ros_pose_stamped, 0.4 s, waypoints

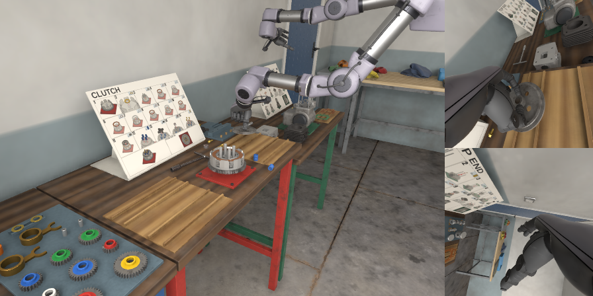R 643 -365 339, -59 -67 -45, 68 -71 16, 96, tips 15 -12 123, 26 105 124, 5 106 125, -16 106 122, -40 102 103. L 566 240 57, 1 0 -100, -63 78 0, 9, tips 15 -29 108, 22 -60 110, 5 -45 63, -12 -43 55, -28 -40 51. Base. Camera 8 1292 492, 49 -78 -40, -84 -54 2
right_pose: {position: {x: 0.6427, y: -0.3649, z: 0.3385}, orientation: {x: 0.804, y: 0.277, z: -0.457, w: 0.260}}
right_gripper: {position: 0.0960}
right_thumb: {thumb_x: 0.0150, thumb_y: -0.0121, thumb_z: 0.1231}
right_index: {index_x: 0.0259, index_y: 0.1054, index_z: 0.1244}
right_middle: {middle_x: 0.0050, middle_y: 0.1063, middle_z: 0.1253}
right_ring: {ring_x: -0.0161, ring_y: 0.1062, ring_z: 0.1217}
right_little: {little_x: -0.0397, little_y: 0.1020, little_z: 0.1032}
left_pose: {position: {x: 0.5663, y: 0.2399, z: 0.0567}, orientation: {x: -0.332, y: 0.943, z: 0.001, w: 0.003}}
left_gripper: {position: 0.0087}
left_thumb: {thumb_x: 0.0146, thumb_y: -0.0289, thumb_z: 0.1081}
left_index: {index_x: 0.0221, index_y: -0.0604, index_z: 0.1099}
left_middle: {middle_x: 0.0050, middle_y: -0.0449, middle_z: 0.0625}
left_ring: {ring_x: -0.0118, ring_y: -0.0433, ring_z: 0.0554}
left_little: {little_x: -0.0276, little_y: -0.0396, little_z: 0.0509}
base: {forward: 0.0000, left: 0.0000, turn_left: 0.000}

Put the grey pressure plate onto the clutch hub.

right_pose: {position: {x: 0.6426, y: -0.3647, z: 0.3383}, orientation: {x: 0.804, y: 0.278, z: -0.457, w: 0.260}}
right_thumb: {thumb_x: 0.0150, thumb_y: -0.0120, thumb_z: 0.1231}
left_pose: {position: {x: 0.5464, y: 0.3019, z: 0.0973}, orientation: {x: -0.463, y: 0.886, z: 0.001, w: 0.000}}
left_gripper: {position: 0.0000}
left_thumb: {thumb_x: 0.0178, thumb_y: -0.0408, thumb_z: 0.1032}
left_index: {index_x: 0.0211, index_y: -0.0494, index_z: 0.1041}
left_ring: {ring_x: -0.0116, ring_y: -0.0434, ring_z: 0.0554}
left_little: {little_x: -0.0272, little_y: -0.0387, little_z: 0.0515}
base: {forward: 0.0000, left: 0.0001, turn_left: 0.000}
